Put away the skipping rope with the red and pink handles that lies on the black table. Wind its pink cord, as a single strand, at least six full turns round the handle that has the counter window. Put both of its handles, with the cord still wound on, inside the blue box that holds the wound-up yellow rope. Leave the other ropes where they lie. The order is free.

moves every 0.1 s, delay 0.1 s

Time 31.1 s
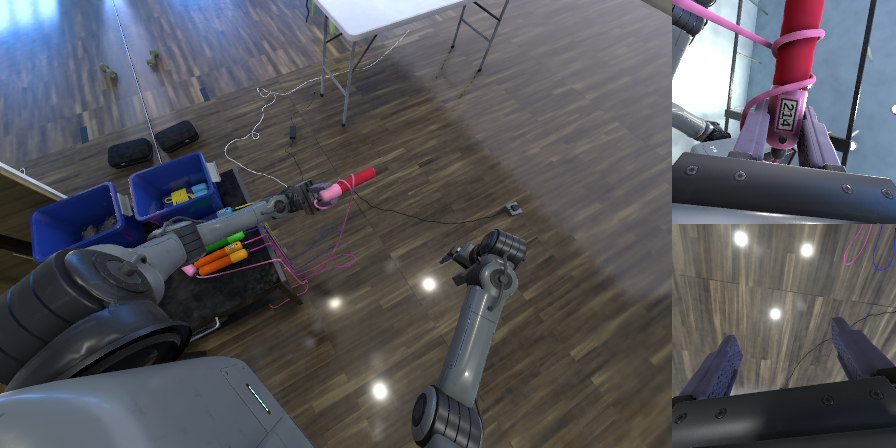C566 R590685293500600500427500568094e547636213 L497644336563428470461438568032e409636297 E543566

hold
hold
hold
hold
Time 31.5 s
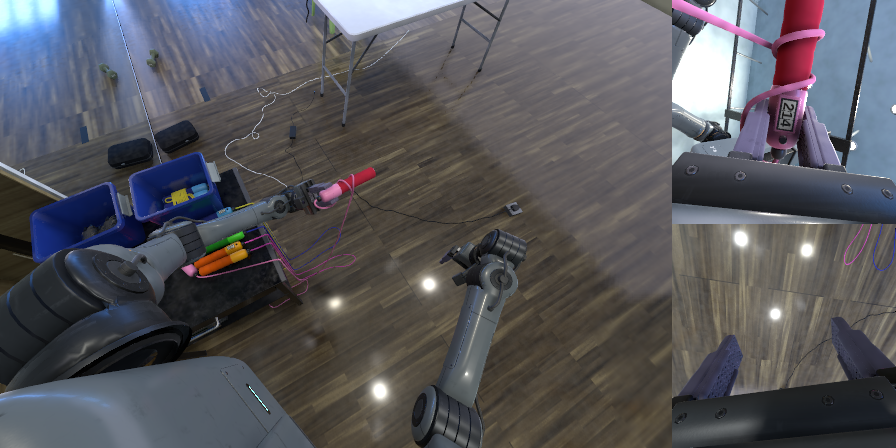C566 R590685293500600500427500568094e547636213 L497644336563428470461438568032e409636297 E543566

hold
hold
hold
hold
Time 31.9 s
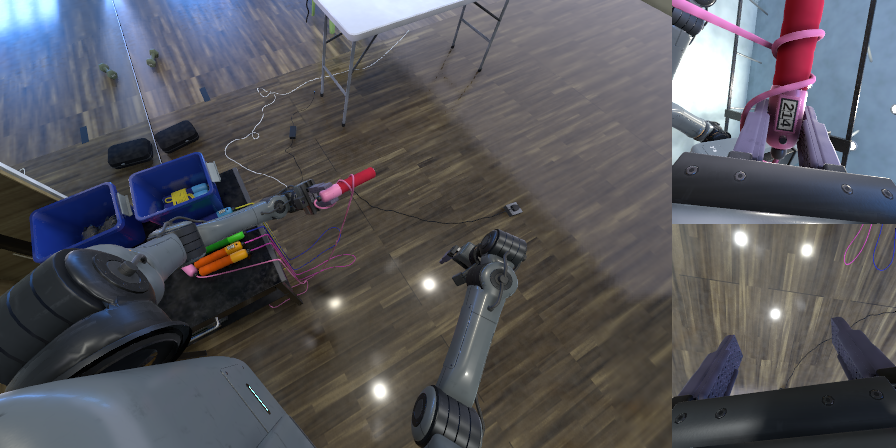C566 R590685293500600500427500568094e547636213 L497644336563428470461438568032e409636297 E543566

L493504510480512505500
L487508519460524509500
L487511522452529508500
L491512524452530505500
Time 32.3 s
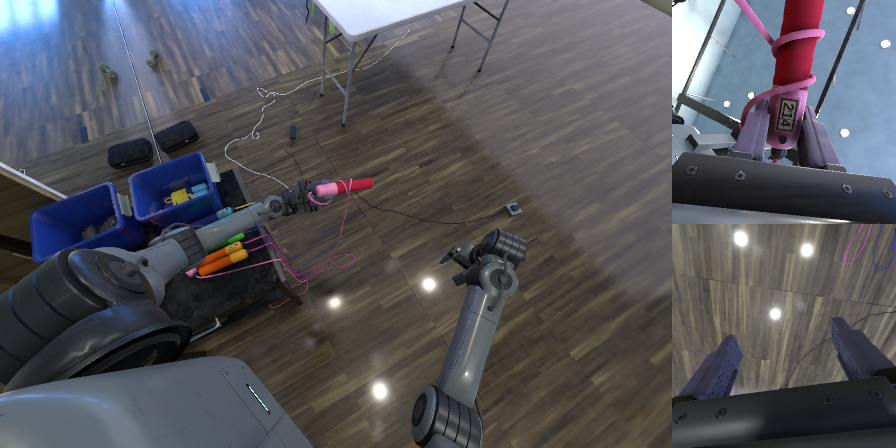C566 R590685293500600500427500568094e547636213 L493647343564424488491476597032e410639292 E543566

L495515524452530505500
L496520523453531506500
L497528520453531508500
L500534517454531512500e506495513
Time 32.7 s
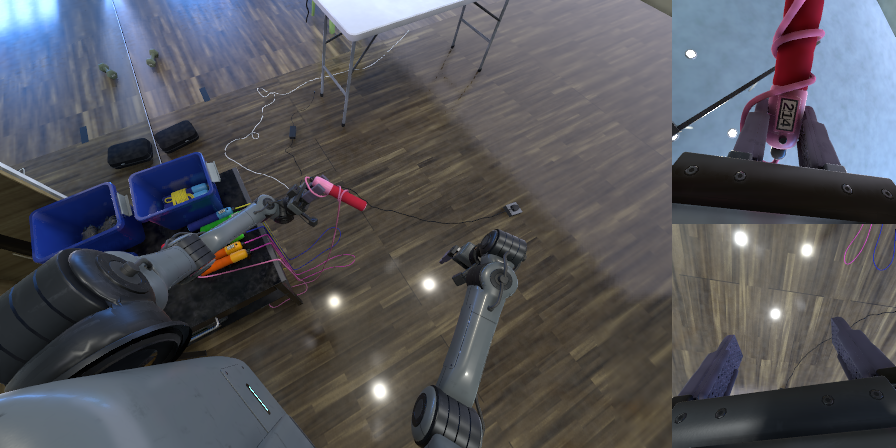C566 R590685293500600500427500568094e547636213 L491656353571430511534547581032e414641291 E543566

L503536509458531518500e500489520
L504537503463532525500e495483526
L504538497469532534500
L504538493477531541500e488474532
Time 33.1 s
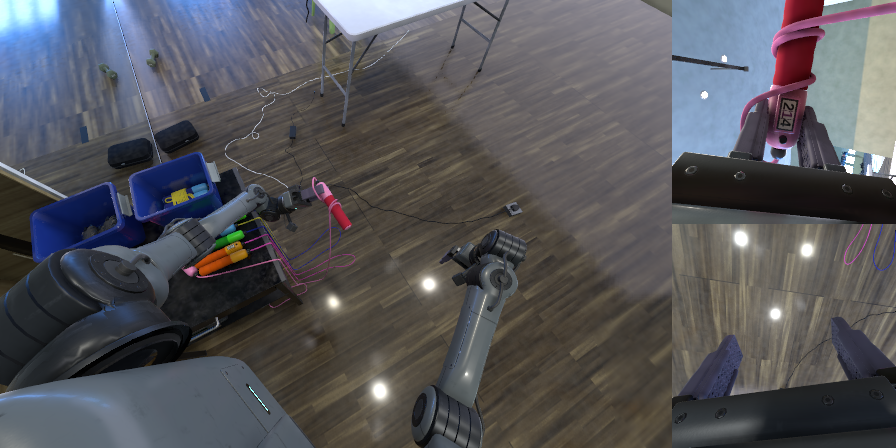C566 R590686293500600500427500568094e547636213 L492673354595468502531593522032e412634302 E543566

L504538490487528547500e487472531
L503538487499527550500e493468532
L500537485512527548500e498467532
L498536485522528544500e504472529
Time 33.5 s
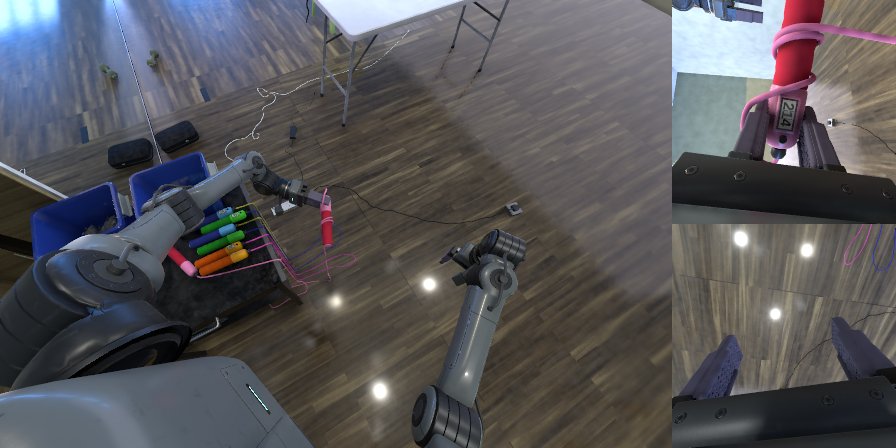C566 R590686293500600500427500568094e547636213 L493690349586537465468593518032e409621315 E543566

L498533485530531537500
L499528486534535530500
L500521488536539522500
R500500500 L501514490536542516500
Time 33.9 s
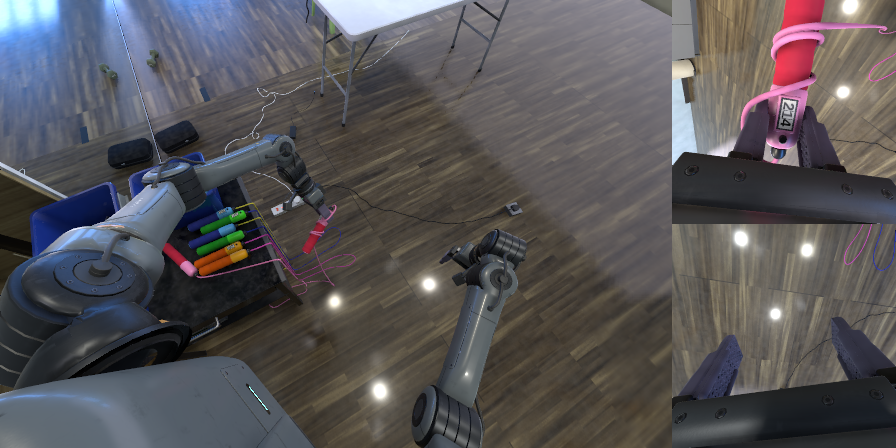C566 R590685293500600500427500568094e547636213 L493702343537586466458549577032e415614323 E543566

L500506492533545511500
L500499495530547507500
L499494498528549504500
L497492501527550501500
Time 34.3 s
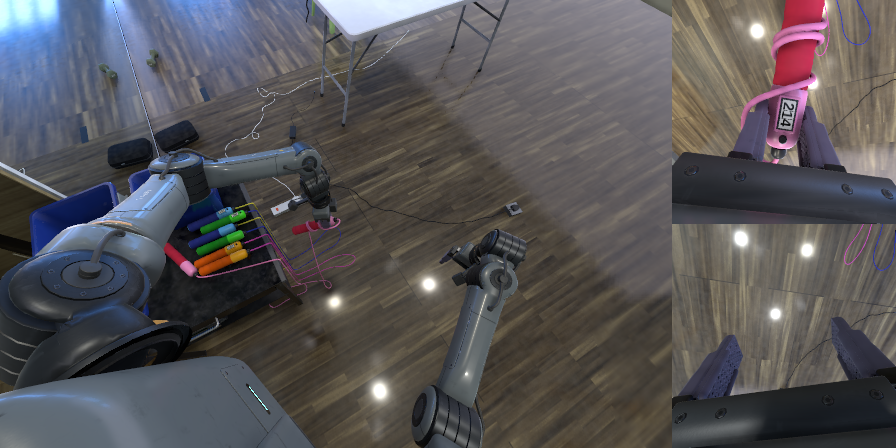C566 R590685293500600500427500568094e547636213 L492702340512599495521502598032e417610326 E543566

L496491504526550498500
L497489507524551495500
L498487510523550493500
L499486513523548491500
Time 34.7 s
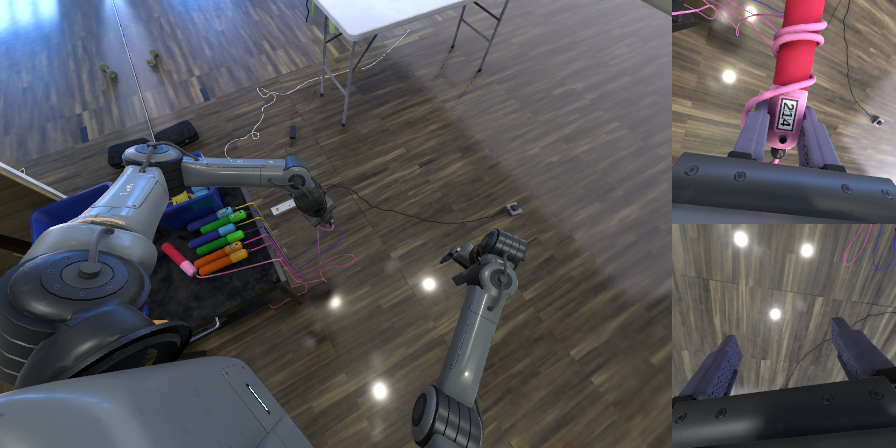C566 R590685293500600500427500568094e547636213 L491698343524595520581469550032e404603326 E543566

L502485514524546487500
L506484515524544483500
L510481515524541477500
L515476514525539469500
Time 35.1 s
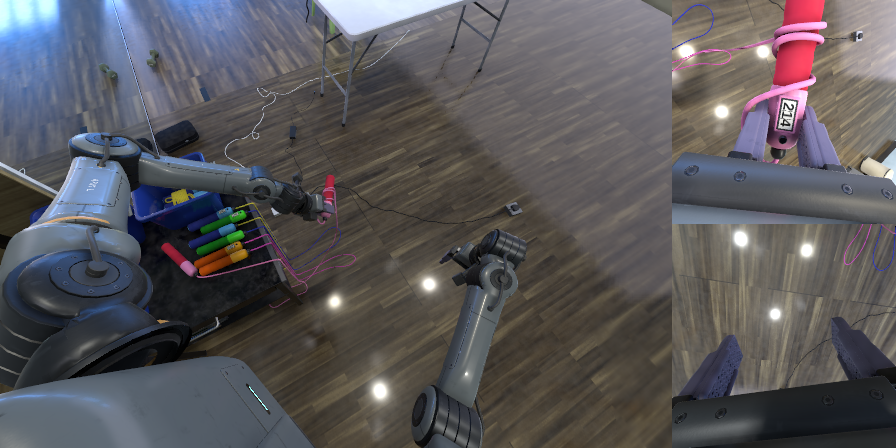C566 R590685293500600500427500568094e547636213 L494691349560576523580444477032e390594322 E543566

L517470507521534462500
L517464498514529459500
L518458489504526457500
L518450479493526456500
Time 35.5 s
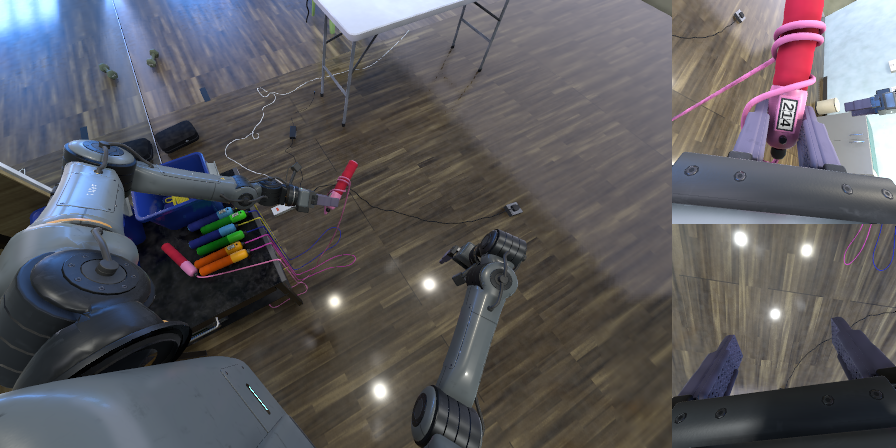C566 R590685293500600500427500568094e547636213 L501676349597525498518423439032e390600319 E543566

L515446472483528458500
L510446469472530464500
L503451471463531471500
L493461478456531480500
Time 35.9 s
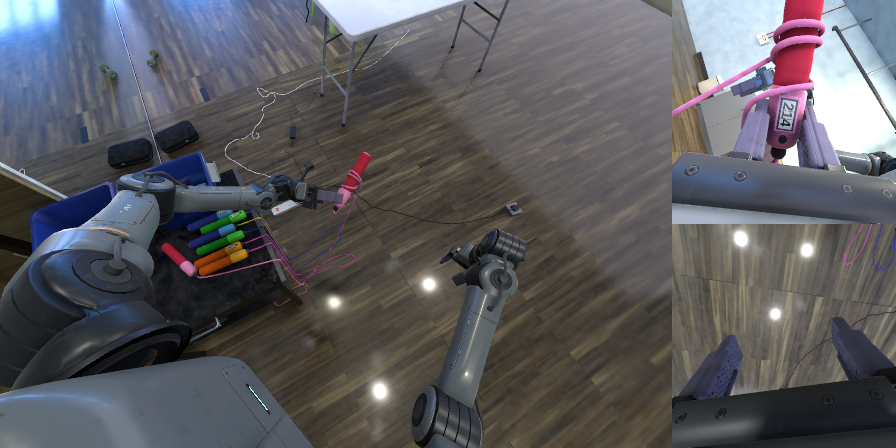C566 R590685293500600500427500568094e547636213 L506653336585464462454414479032e403621312 E543566

L484472488452531488500
L478483501451531496500
L477492510451531503500
L478500517452530507500
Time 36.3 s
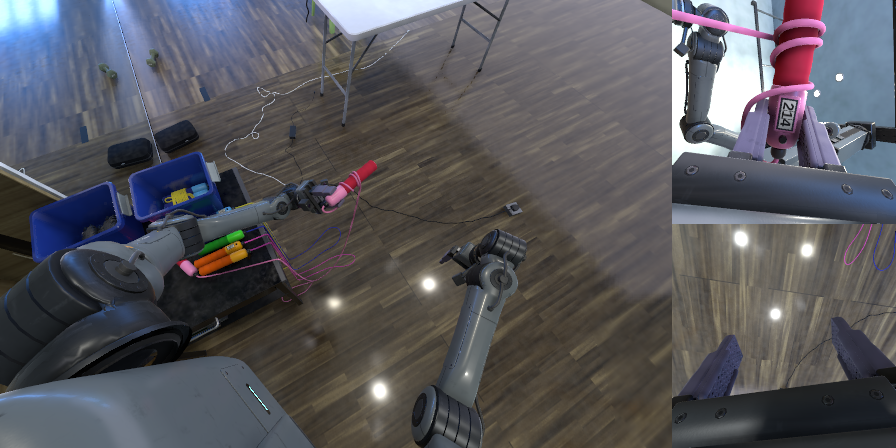C566 R590685293500600500427500568094e547636213 L498645335564430468458433561032e409636298 E543566

L481506521453529509500
L487509523452529507500
L492508521458526505500
L497505512476515502500
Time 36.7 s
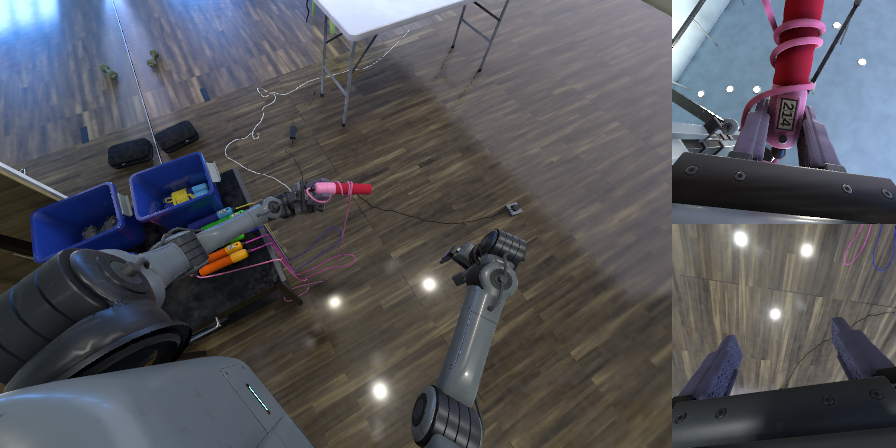C566 R590685293500600500427500568094e547636213 L492648345564423492499490599032e410640291 E543566

hold
hold
L500500500
hold
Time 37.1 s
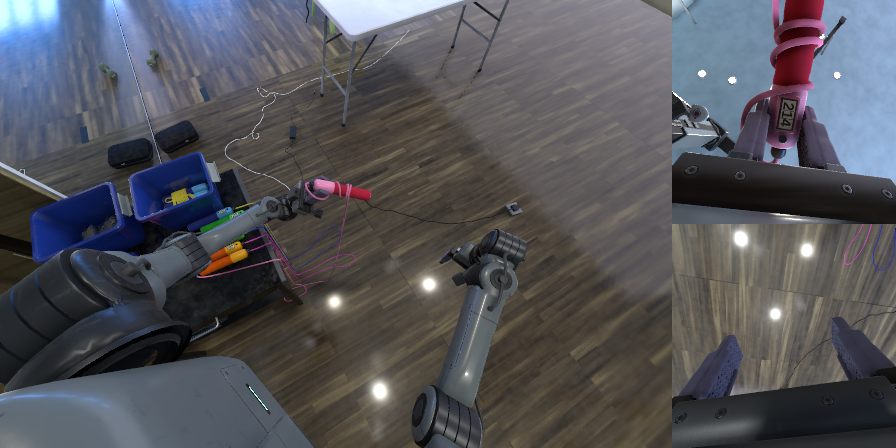C566 R590685293500600500427500568094e547636213 L492648346564423495503496600032e411640290 E543566

L500499500500500500500
hold
L499502503494504501500
L498510513477516503500
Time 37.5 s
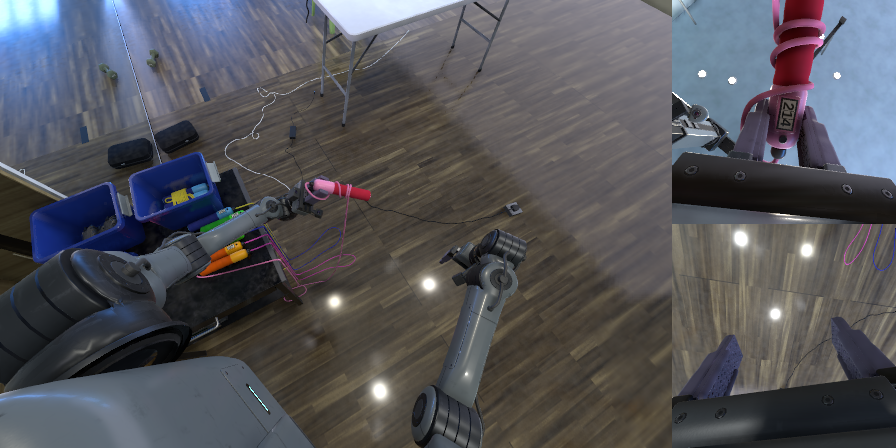C566 R590685293500600500427500568094e547636213 L492649346564424496506500600032e411640290 E543566

L497519520460526505500
L498527520454530508500
L500533516454531512500
L502536511457531518500
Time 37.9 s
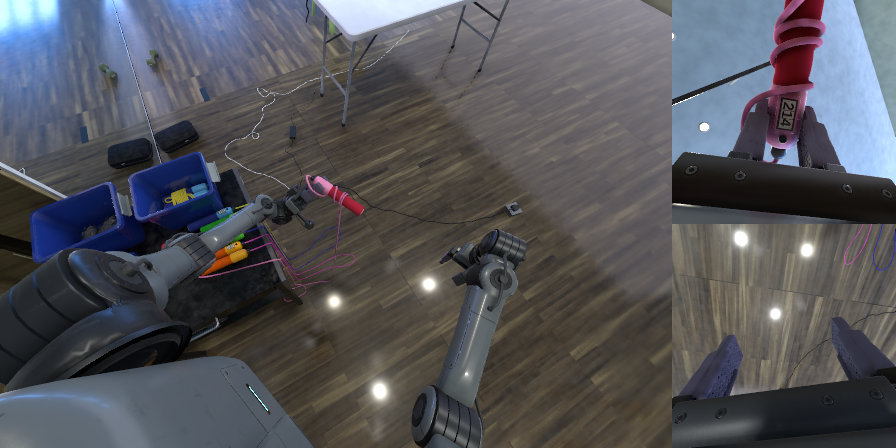C566 R590685292500600500427500568094e547636213 L491660354576436513540561569032e413640292 E543566

L503537504462532525500
L504538498469531533500
L504539494477530541500
L504538490487528547500
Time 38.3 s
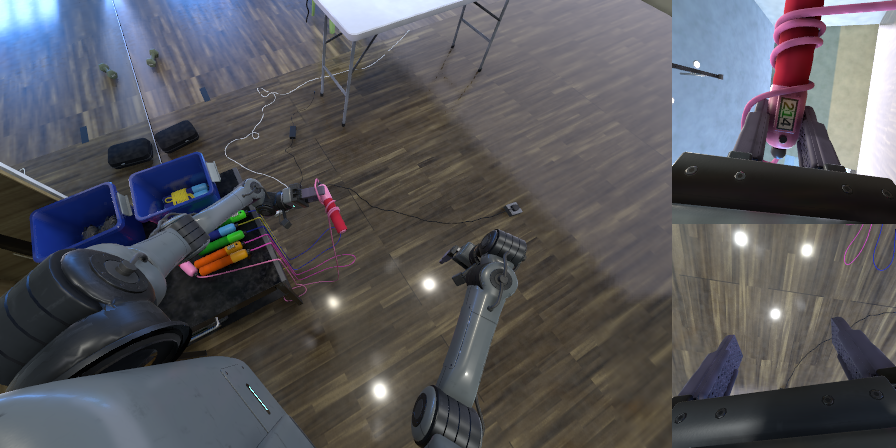C566 R590685293500600500427500568094e547636213 L493677353598483494518597513032e410631304 E543566

L503537487498527549500
L500537485510527549500
L498536485521529545500
L498533485530531538500
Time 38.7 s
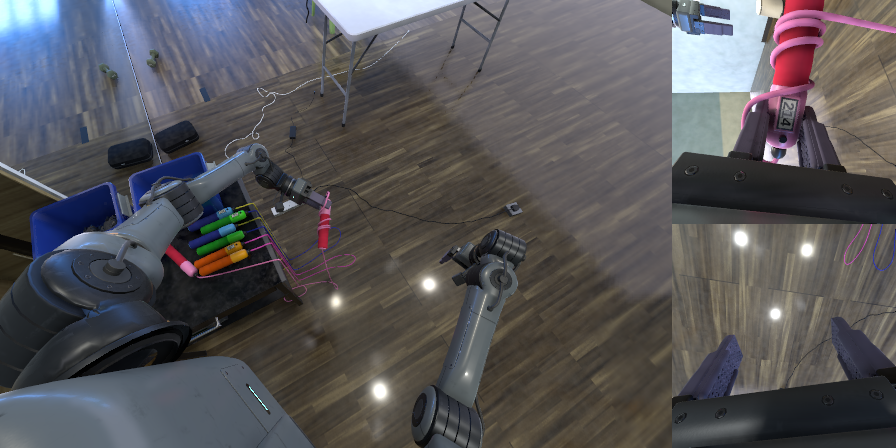C566 R590685293500600500427500568094e547636213 L493693347575553460456585530032e411619317 E543566

L500529487535535530500
L501522488536539523500
L501514490535542517500
L501505492533545511500
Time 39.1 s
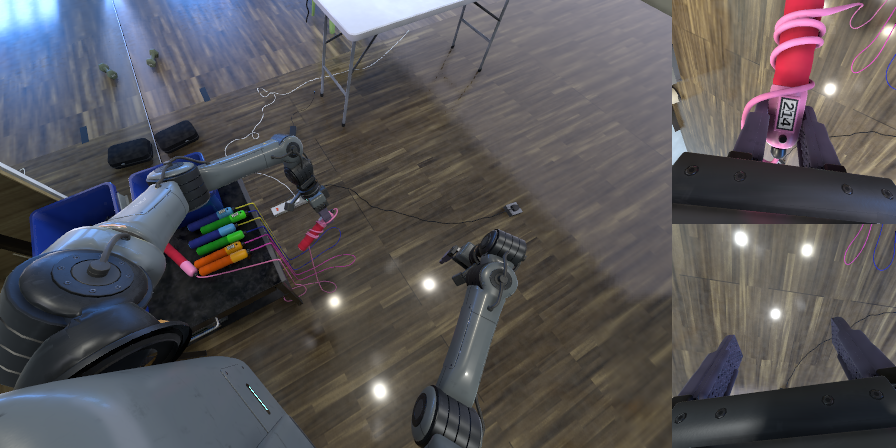C566 R590685293500600500427500568094e547636213 L492703342527592472468536588032e417614323 E543566

L500499494531548507500
L498495498529549504500
L498492501526550501500
L497491504525550498500
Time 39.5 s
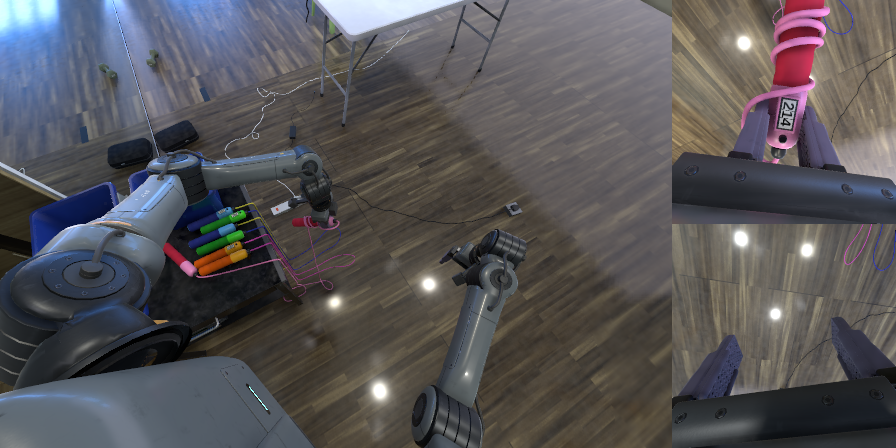C566 R590685293500600500427500568094e547636213 L492701341511599503539493592032e415610325 E543566

L497489507524551496500
L497488510523550494500
L500486512523548491500
L503485514523546487500
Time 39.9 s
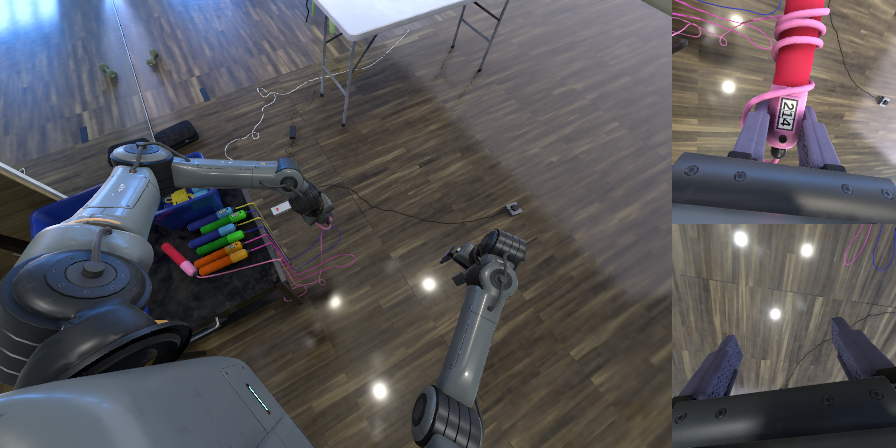C566 R590685293500600500427500568094e547636213 L491696345530592523587463533032e400602324 E543566

L505484515523544484500
L510480515525542477500
L514476514525540469500
L517470507521535463500
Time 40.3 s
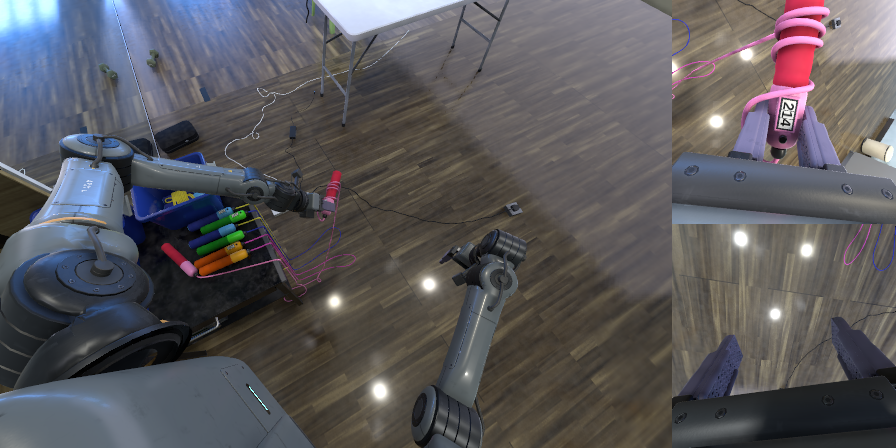C566 R590685293500600500427500568094e547636213 L495688351572567520568438461032e388594321 E543566

L518464499515530458500
L518458488504527456500
L517451479493526457500
L515447474483527460500
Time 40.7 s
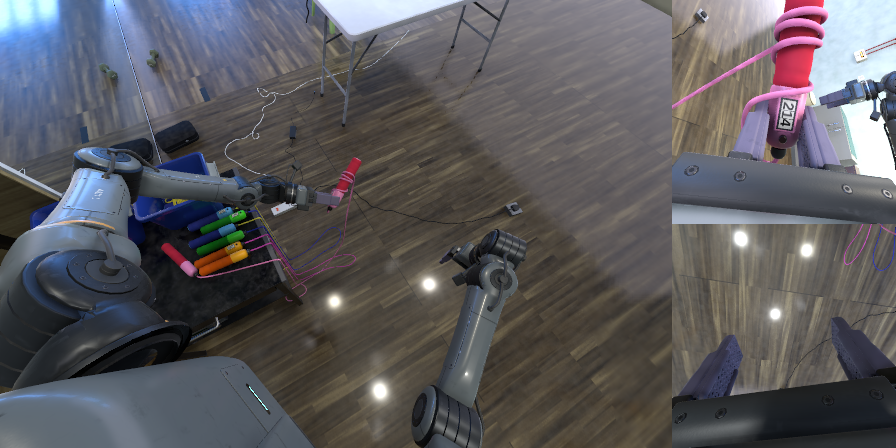C566 R590685293500600500427500568094e547636213 L503670346599509487500420441032e392605318 E543566

L511446469472529464500
L503450470463531471500
L493460477457531479500
L485472488453531488500
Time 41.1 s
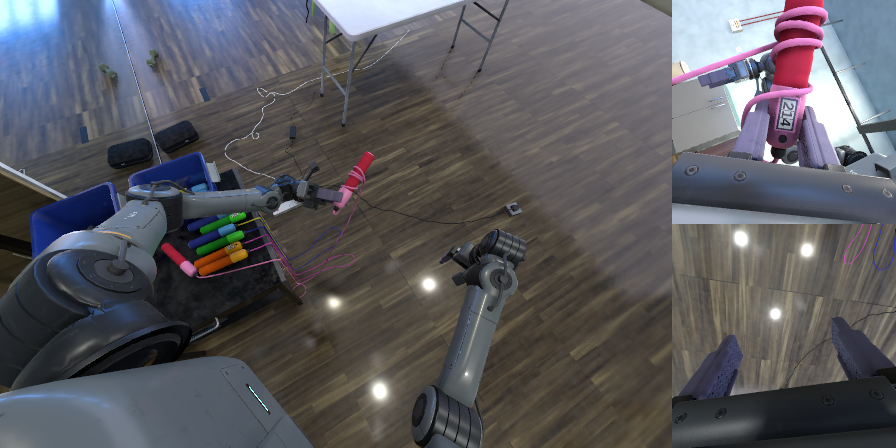C566 R590685293500600500427500568094e547636213 L505649334578454459448415498032e405625309 E543566

L479483499451531496500
L477491510451530503500
L478499517451530507500
L481505521452530509500
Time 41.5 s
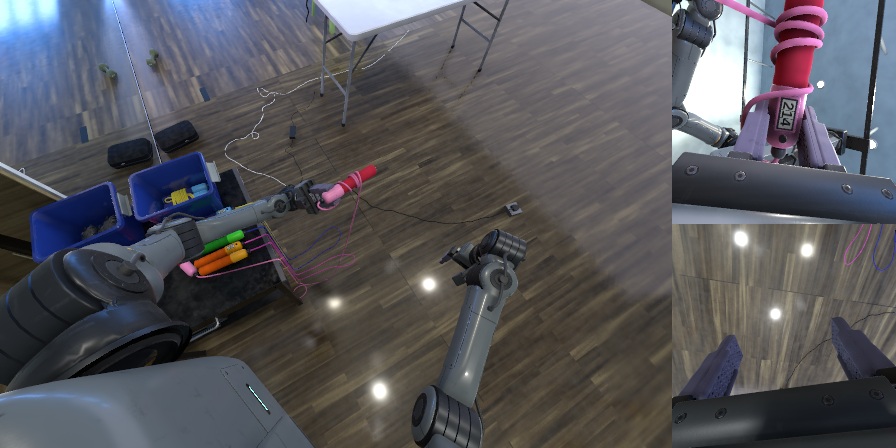C566 R590685293500600500427500568094e547636213 L496645337564428473467443575032e408636297 E543566

L486509523452529508500
L491511525452529506500
L494515524452530505500
L497514519461525503500
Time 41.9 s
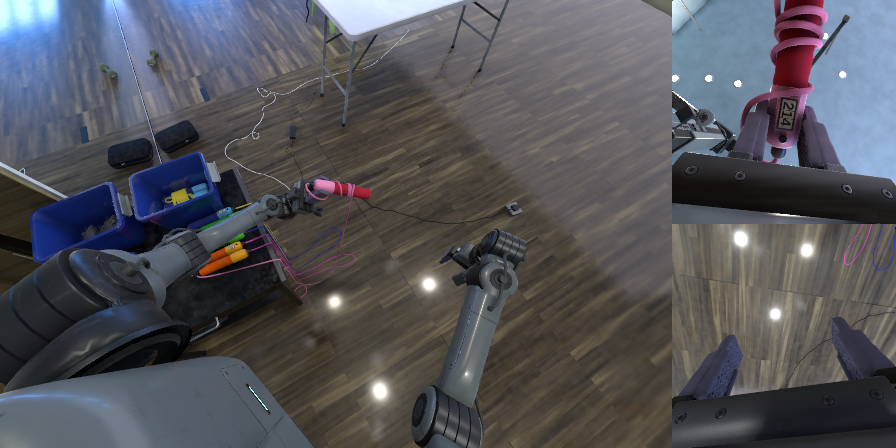C566 R590685293500600500427500568094e547636213 L491650348565424499513510599032e412640291 E543566

L499507510481512501500
hold
L500500500500500500500
hold
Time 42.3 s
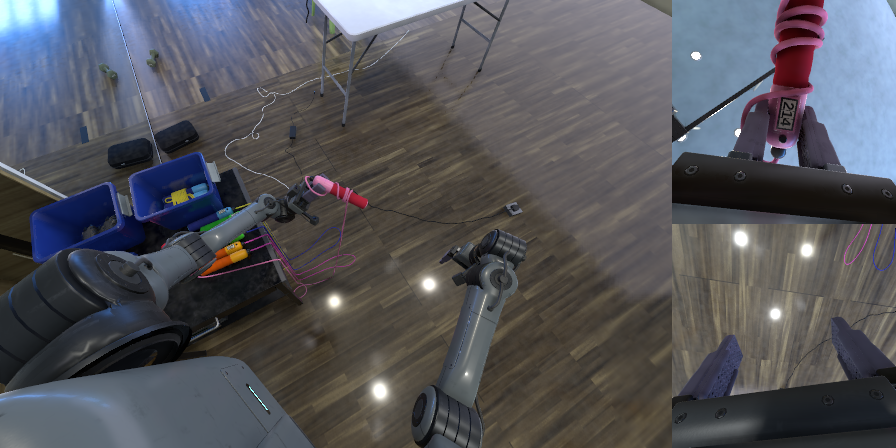C566 R590685293500600500427500568094e547636213 L491652350566425505523527594032e413641291 E543566

hold
hold
hold
L500514508480513505500
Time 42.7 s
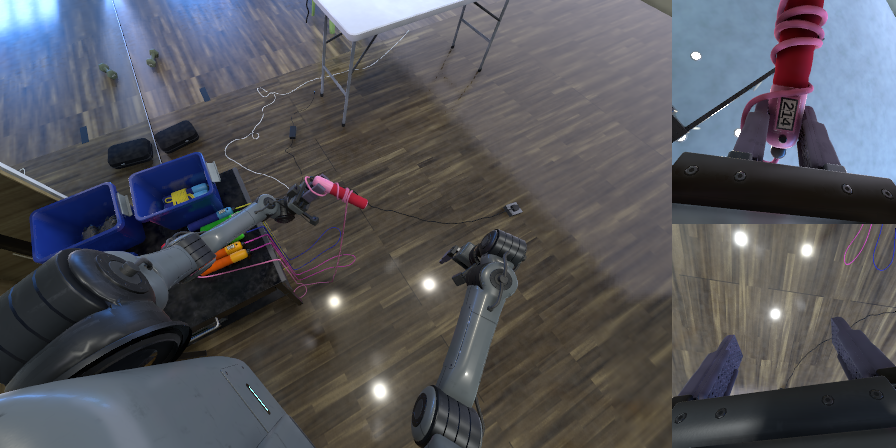C566 R590685293500600500427500568094e547636213 L491652350566425505523527594032e413641291 E543566

L499529515460527510500
L500536512455532515500
L503536507459532521500
L505537501465532530500
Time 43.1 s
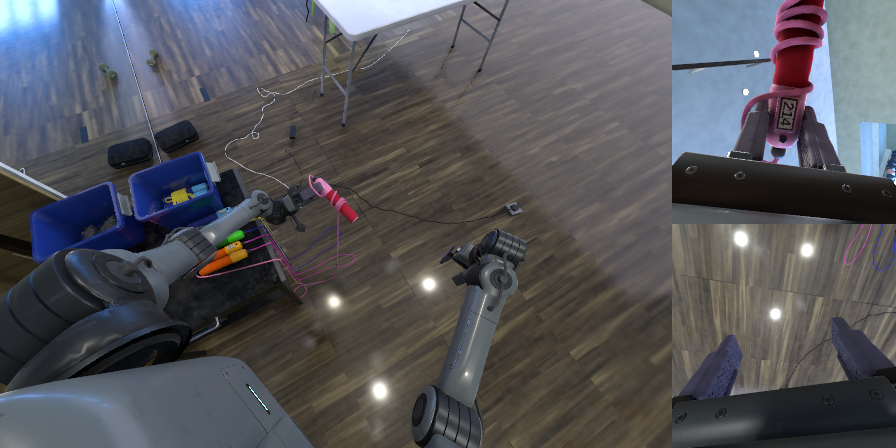C566 R590685293500600500427500568094e547636213 L491666355585449511542580544032e413638296 E543566

L505539495472531537500
L503538491482529544500
L503537488493528548500e490468534
L501537486506527549500e493468532
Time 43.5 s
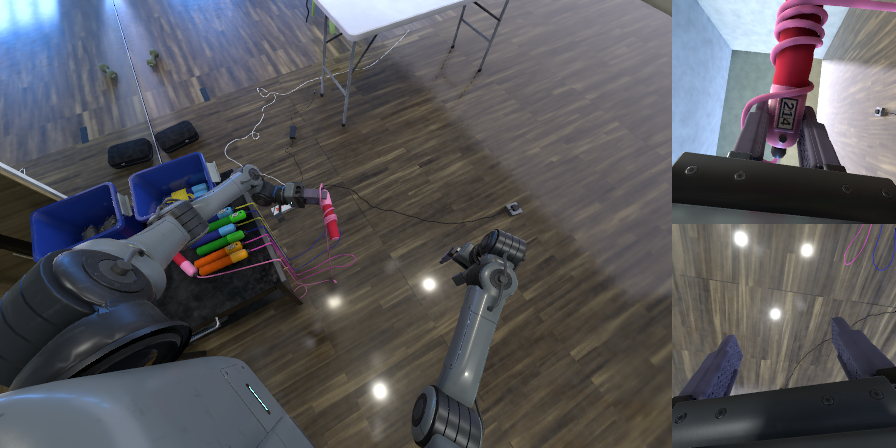C566 R590685293500600500427500568094e547636213 L493683351597509477492599508032e409626310 E543566

L499537485517528547500e503471529
L498535484526530541500e511476524
L499531486533533534500
L499525487536536526500
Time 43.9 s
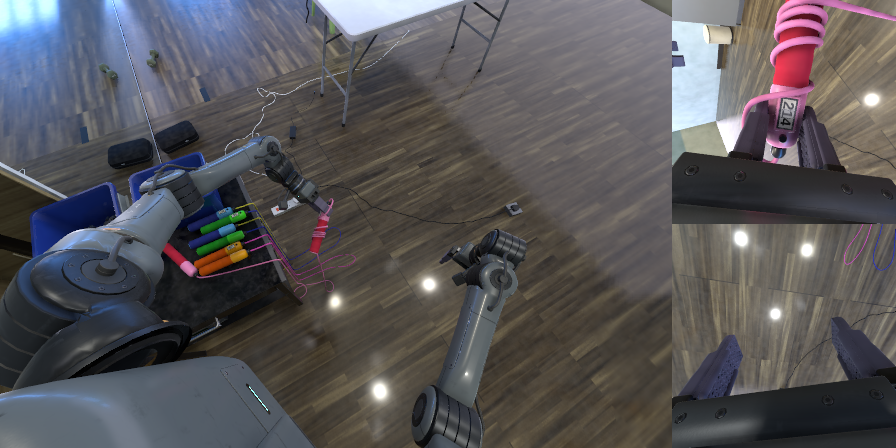C566 R590686293500600500427500568094e547636213 L492698345555573460450568554032e413616321 E543566

L500518489536540519500
L501509491534544513500
L501502493531546509500
L499496496529548506500
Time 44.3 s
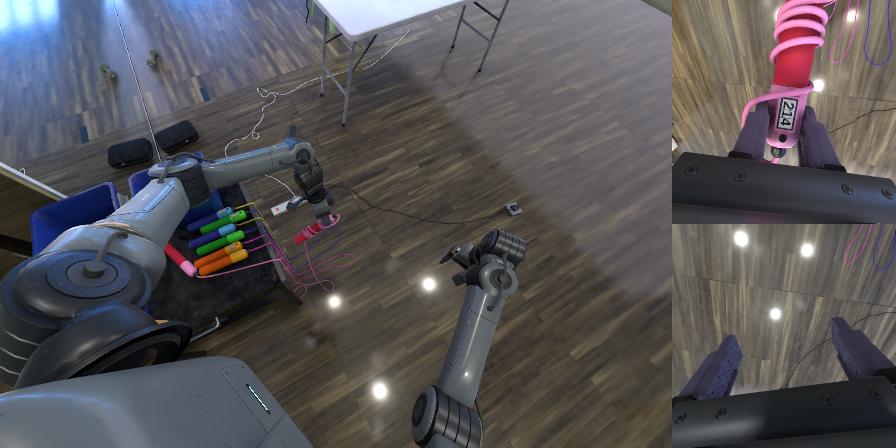C566 R590686293500600500427500568094e547636213 L492703341517597483493518598032e417612324 E543566

L498493499527550503500
L497491503526551499500
L497490506525550496500
L497489509523549494500
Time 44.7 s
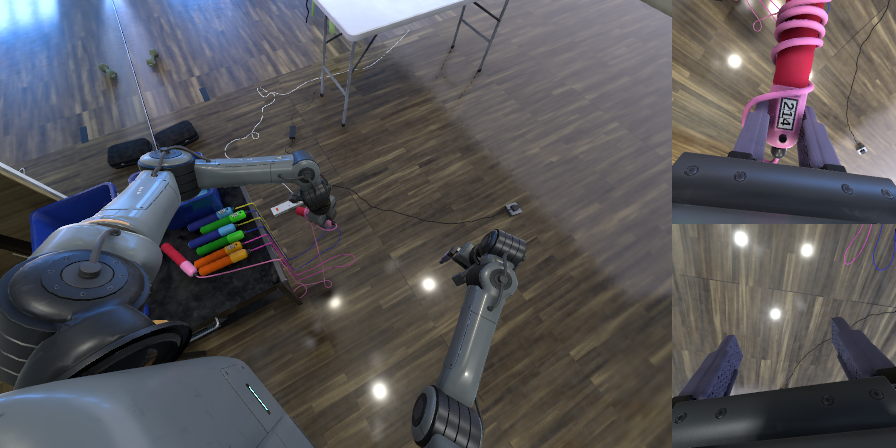C566 R590686293500600500427500568094e547636213 L491700342516598513564480574032e410607326 E543566

L499487511523549492500
L501485513523547489500
L503485514523545486500
L508482516524543480500
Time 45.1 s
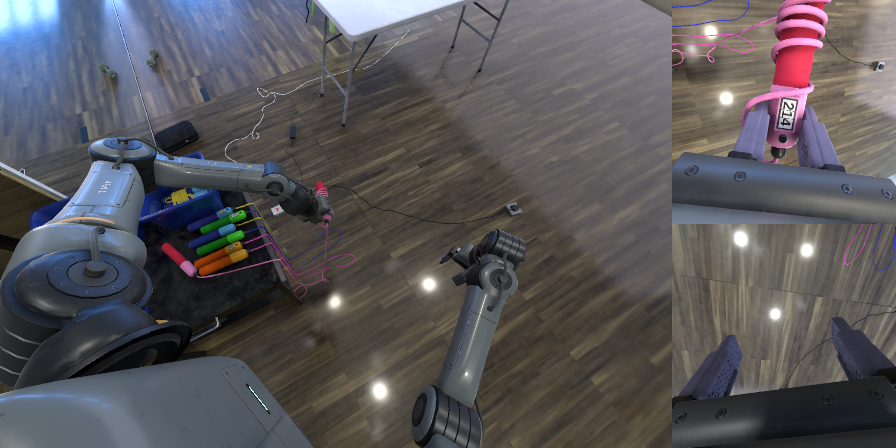C566 R590686293500600500427500568094e547636213 L492694347544587524589454504032e394597323 E543566

L513478516525541473500
L515473511523537466500
L517468503518532460500
L518461494509527457500
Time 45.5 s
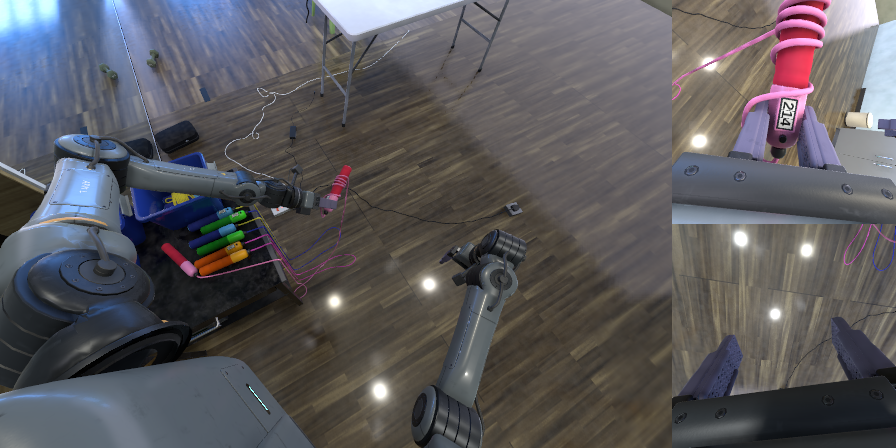C566 R590686293500600500427500568094e547636213 L498683350587548510545430445032e388596320 E543566

L518453484498526456500
L516448476488526457500
L513445470477528461500
L507447468467531467500
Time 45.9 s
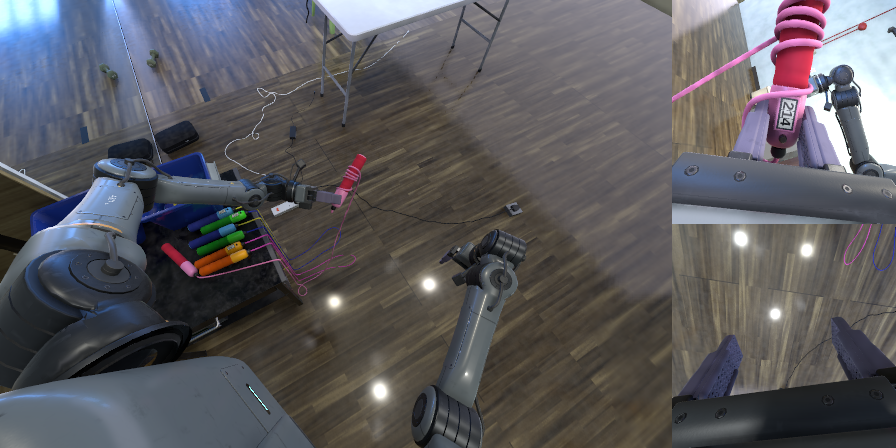C566 R590686293500600500427500568094e547636213 L505661341595486472474415455032e397612316 E543566

L498455475460531475500
L489466484454531484500
L481478494451531493500
L477488505451530500500
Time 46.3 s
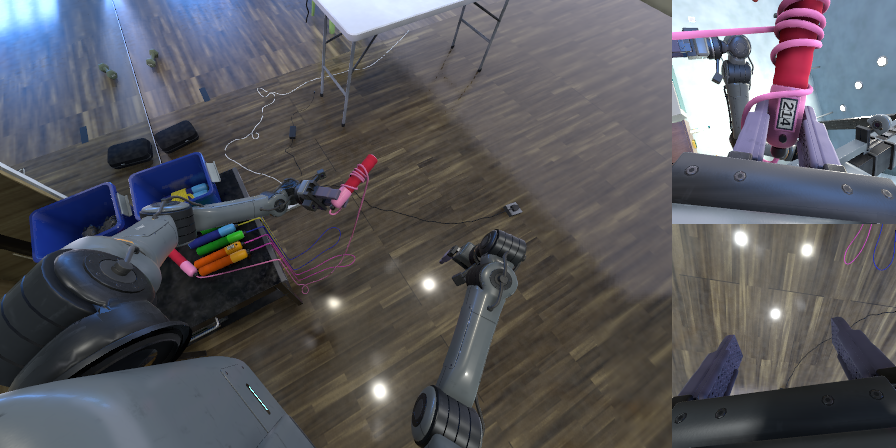C566 R590686293500600500427500568094e547636213 L502646333569439461448421532032e407632303 E543566

L477497514451529505500
L480503520452530508500
L484507523452530508500
L489509524452529507500
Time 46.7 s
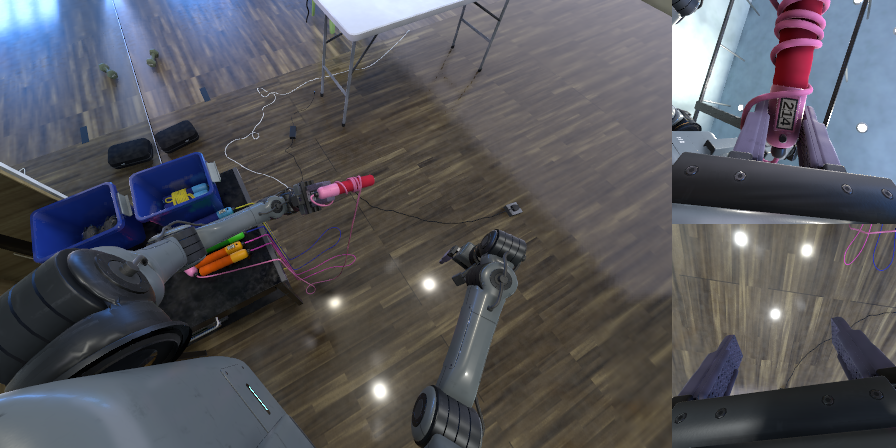C566 R590686293500600500427500568094e547636213 L493646341564425483485466593032e409638293 E543566

L493513524452530505500
L495518523452530504500
L497524522453530507500
L499531518454531510500
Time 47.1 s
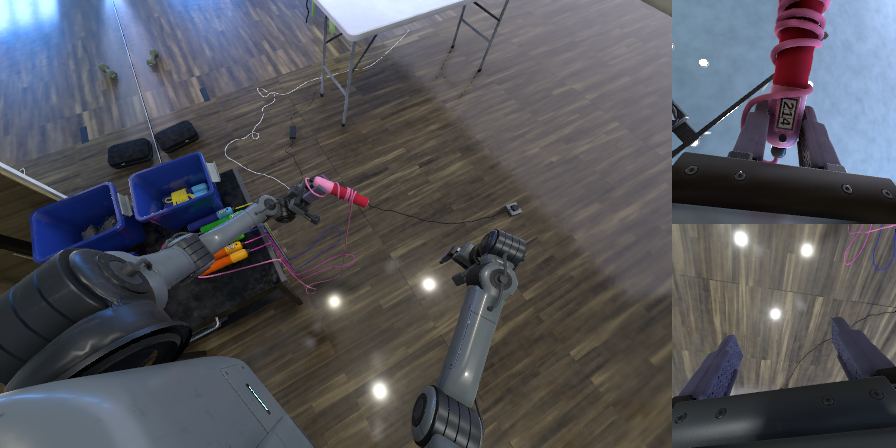C566 R590686293500600500427500568094e547636213 L491654351569428508529538588032e413641290 E543566

L501535513456532515500
L502532508463528516500
L501518504479516510500
hold
